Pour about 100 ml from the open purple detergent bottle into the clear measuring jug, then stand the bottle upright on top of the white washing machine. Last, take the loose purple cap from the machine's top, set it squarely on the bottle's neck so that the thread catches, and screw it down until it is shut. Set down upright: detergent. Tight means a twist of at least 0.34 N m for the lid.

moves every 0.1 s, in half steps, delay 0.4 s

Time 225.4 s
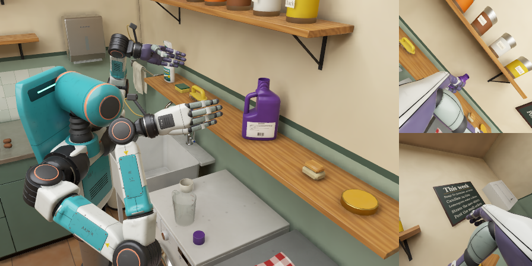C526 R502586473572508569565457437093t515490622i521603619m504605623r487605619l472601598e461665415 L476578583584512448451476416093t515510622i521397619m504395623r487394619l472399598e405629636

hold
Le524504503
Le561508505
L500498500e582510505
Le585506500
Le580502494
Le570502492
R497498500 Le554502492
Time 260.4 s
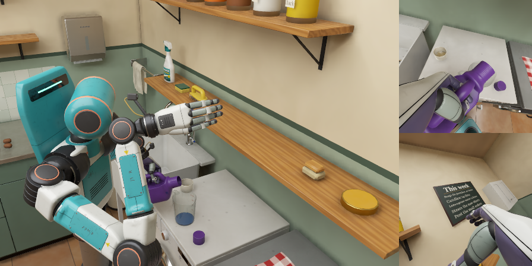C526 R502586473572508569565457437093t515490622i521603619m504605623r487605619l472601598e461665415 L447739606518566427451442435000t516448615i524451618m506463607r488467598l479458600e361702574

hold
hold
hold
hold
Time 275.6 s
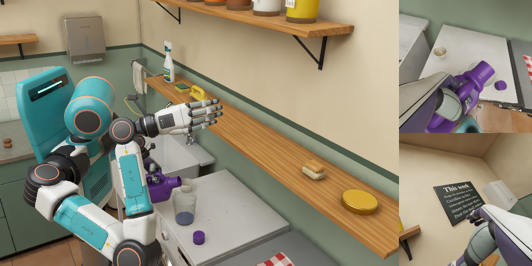C526 R502586473572508569565457437093t515490622i521603619m504605623r487605619l472601598e461665415 L447739606517567427452441435000t516448615i524451618m506463607r488467598l479458600e361702575

hold
hold
hold
hold
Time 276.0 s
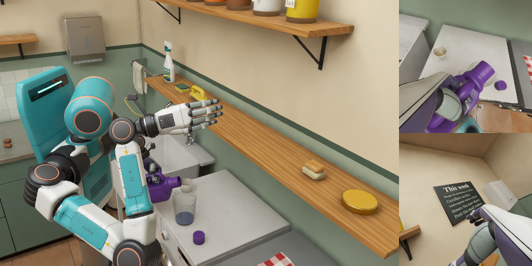C526 R502586473572508569565457437093t515490622i521603619m504605623r487605619l472601598e461665415 L447739606517567427452441435000t516448615i524451618m506463607r488467598l479458600e361702575

hold
hold
hold
hold
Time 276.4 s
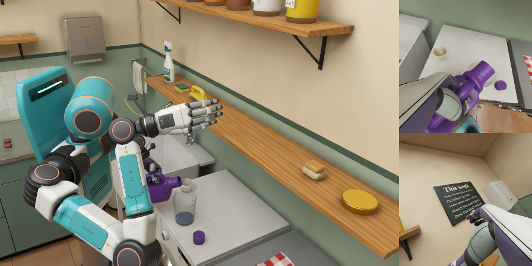C526 R502586473572508569565457437093t515490622i521603619m504605623r487605619l472601598e461665415 L447739606517567427452441435000t516448615i524451618m506463607r488467598l479458600e361702575

hold
hold
hold
hold
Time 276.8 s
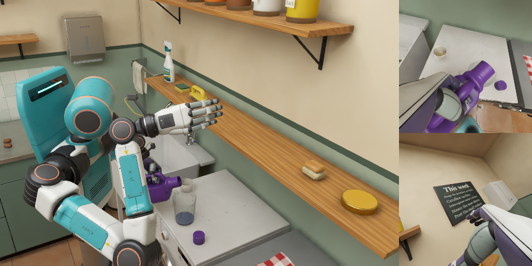C526 R502586473572508569565457437093t515490622i521603619m504605623r487605619l472601598e461665415 L447739606517567427452441435000t516448615i524451618m506463607r488467598l479458600e361702575

hold
hold
hold
hold
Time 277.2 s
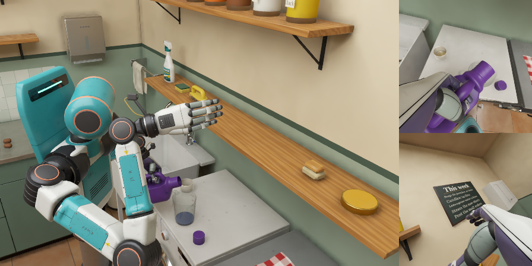C526 R502586473572508569565457437093t515490622i521603619m504605623r487605619l472601598e461665415 L447739606517567427452441435000t516448615i524451618m506463607r488467598l479458600e361702575

hold
hold
hold
hold
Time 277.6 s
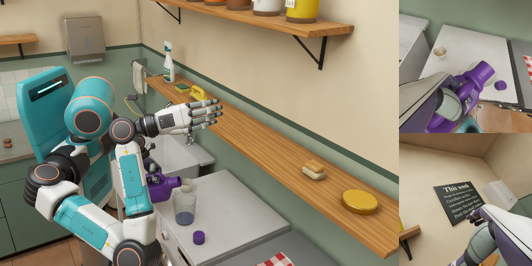C526 R502586473572508569565457437093t515490622i521603619m504605623r487605619l472601598e461665415 L447739606517567427452441435000t516448615i524451618m506463607r488467598l479458600e361702575

hold
hold
hold
hold
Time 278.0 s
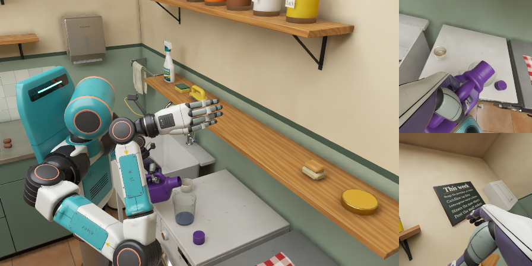C526 R502586473572508569565457437093t515490622i521603619m504605623r487605619l472601598e461665415 L447739606517567427452441435000t516448615i524451618m506463607r488467598l479458600e361702575

hold
hold
hold
hold
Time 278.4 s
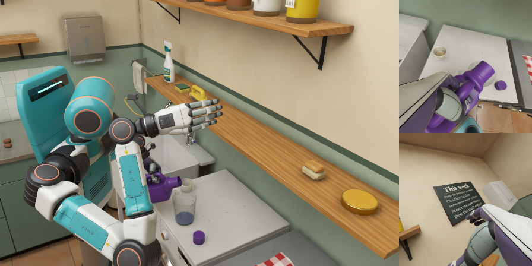C526 R502586473572508569565457437093t515490622i521603619m504605623r487605619l472601598e461665415 L447739606517567427452441435000t516448615i524451618m506463607r488467598l479458600e361702575

hold
hold
hold
hold
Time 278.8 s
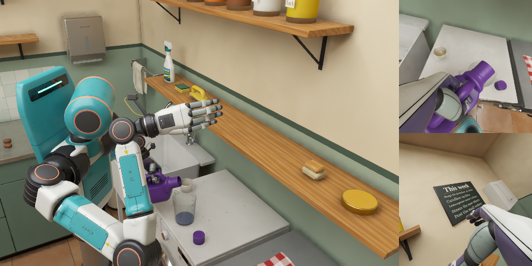C526 R502586473572508569565457437093t515490622i521603619m504605623r487605619l472601598e461665415 L447739606517567427452441435000t516448615i524451618m506463607r488467598l479458600e361702575

hold
hold
hold
hold
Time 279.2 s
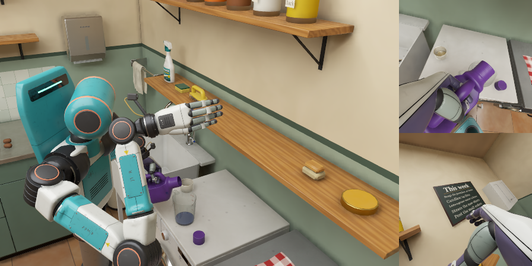C526 R502586473572508569565457437093t515490622i521603619m504605623r487605619l472601598e461665415 L447739606517567427452441435000t516448615i524451618m506463607r488467598l479458600e361702575

hold
hold
hold
hold
